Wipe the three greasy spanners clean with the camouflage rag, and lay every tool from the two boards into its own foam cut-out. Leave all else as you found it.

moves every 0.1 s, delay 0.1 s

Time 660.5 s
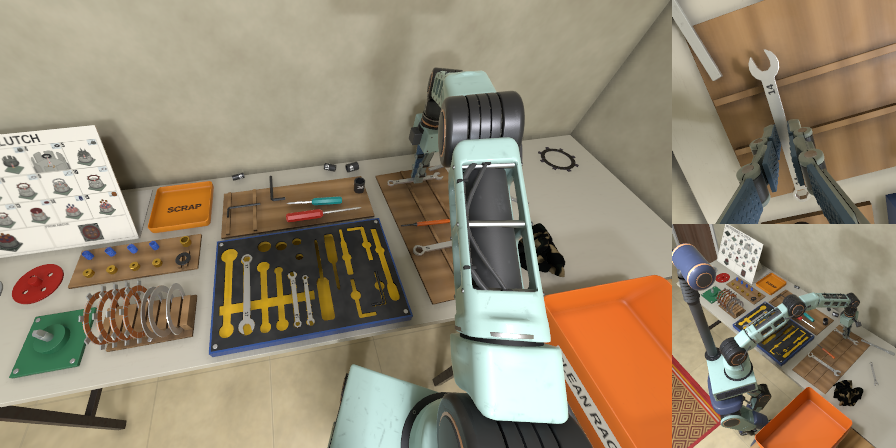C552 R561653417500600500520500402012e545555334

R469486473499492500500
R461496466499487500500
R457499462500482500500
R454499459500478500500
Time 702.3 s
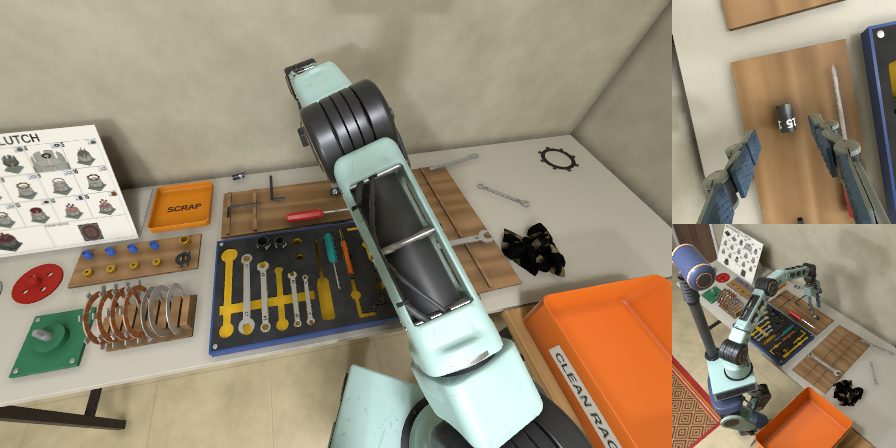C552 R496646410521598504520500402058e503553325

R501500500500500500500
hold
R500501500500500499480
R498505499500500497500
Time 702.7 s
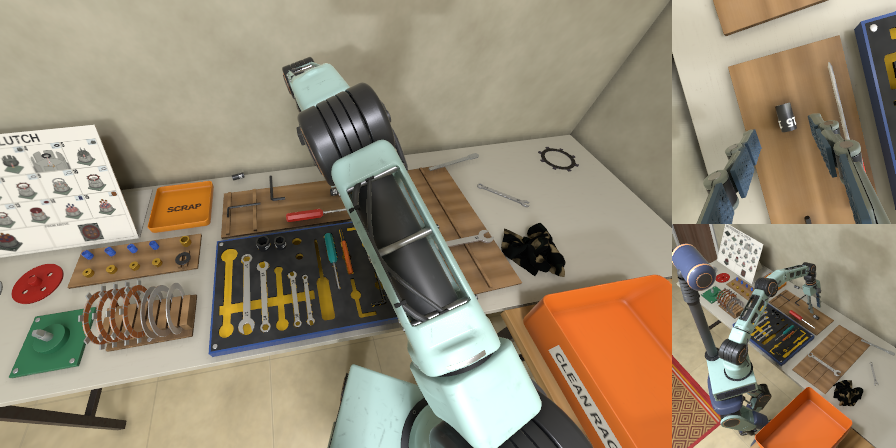C552 R497646409521598504519500402058e503554325

R495511499501500493500
R493518499503500485500
R492522498504499478500
R495523498504499477500
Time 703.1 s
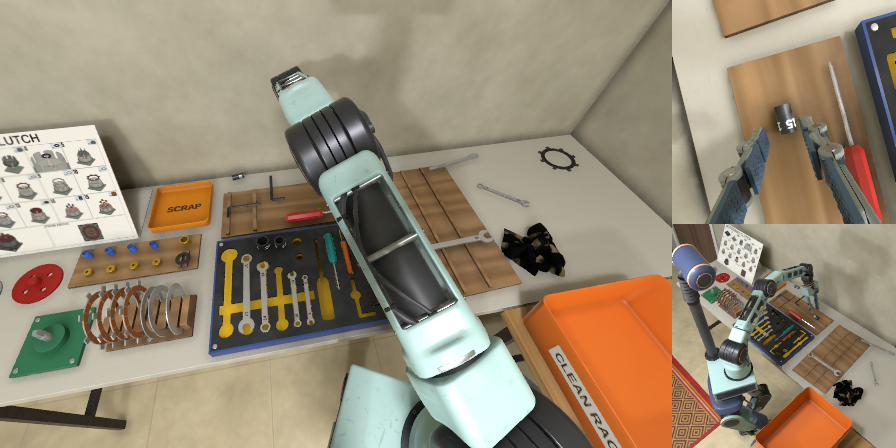C552 R494652409536593507519500402038e494565324

R500521500504500481500
R504517501503500489500
R505514501
R505508501
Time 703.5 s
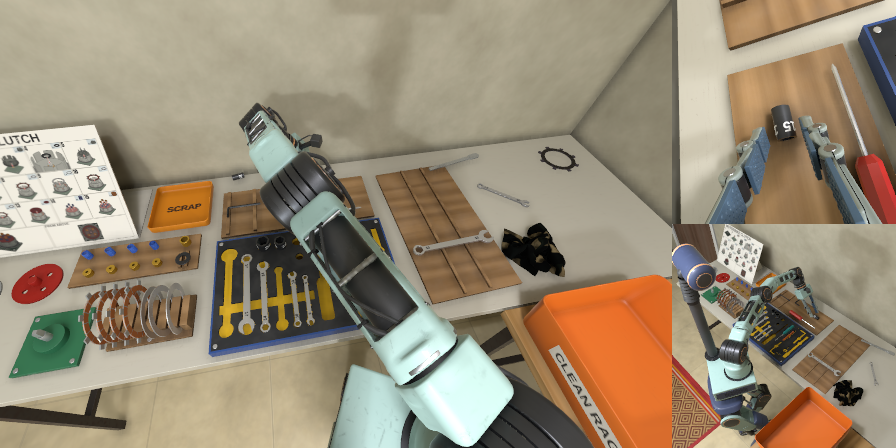C552 R495660409557582511519500402038e489579324

R503505501500500501476
R501502500
R501501500500500500500
R500500500
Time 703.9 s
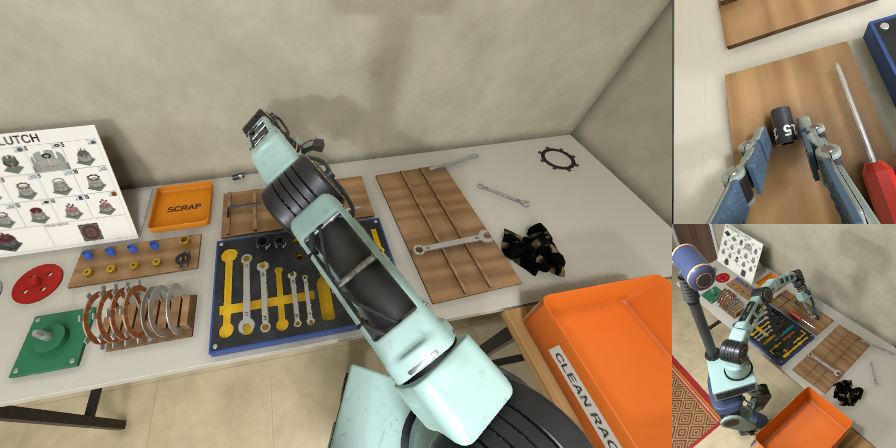C552 R496662409556582511519500402024e489579324

hold
hold
R500499500
R500492500
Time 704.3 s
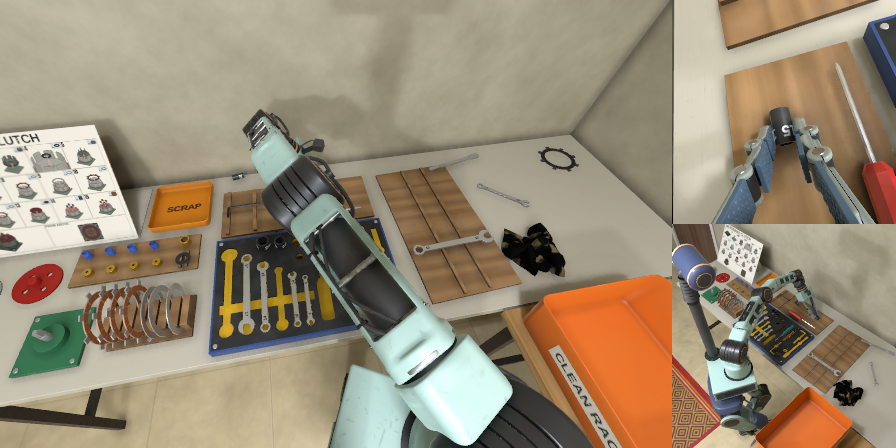C552 R496662409556582511519500402022e489579324

R500483499500500501500
R499470498499500505500
R497463495497500511500
R495470487496500520500
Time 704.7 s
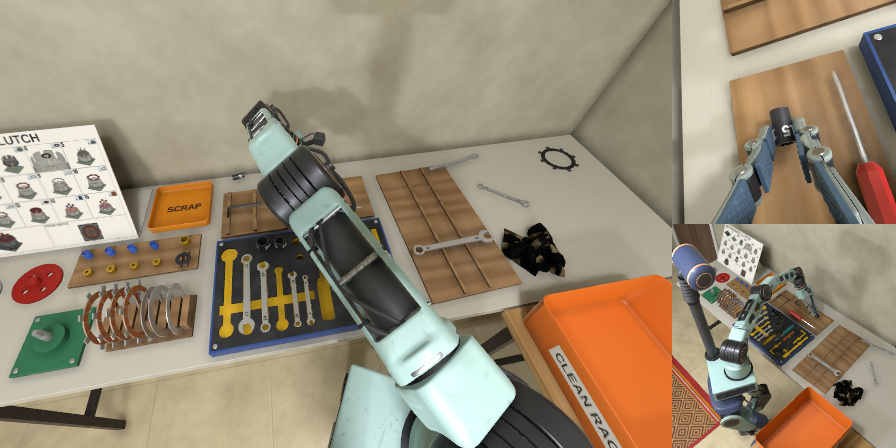C552 R496653408552585510519500402022e491566322

R492483479495500527500
R489492473494500529500
R488497472493501529500
R488500472493501530500
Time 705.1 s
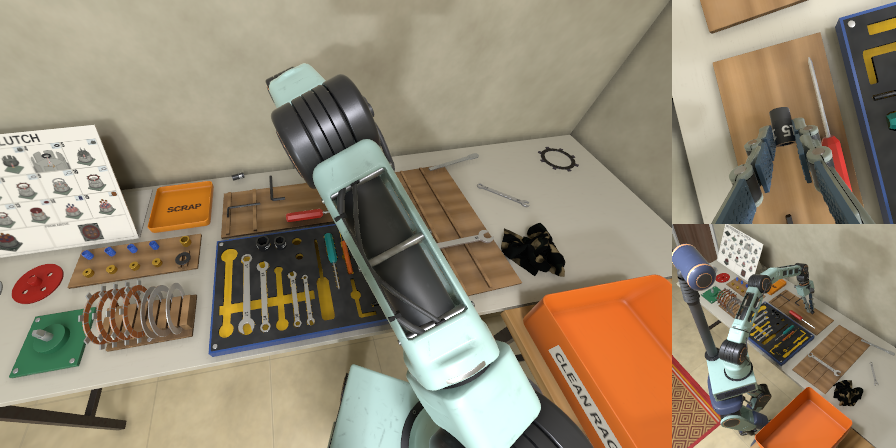C552 R491646399515599503520500402022e504541318

R488500472494500530500
R488500471494500530500
R488500472493500530500
R489500473493500530500
